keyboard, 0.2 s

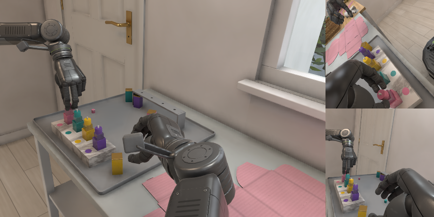R -40 314 461, -54 70 47, 10 -50 86, 36, tips 15 21 124, 21 72 125, 4 72 125, -12 73 122, -28 75 109. L -276 373 759, -1 100 0, -59 -1 81, 20, tips 16 -30 124, 23 -64 125, 6 -65 125, -10 -43 56, -22 -42 51. Base. Camera 472, 2 44 90, 100 -5 0

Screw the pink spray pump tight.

L> q21 index 0 -2 0 middle 1 0 0 ring 0 2 4 little 0 1 3
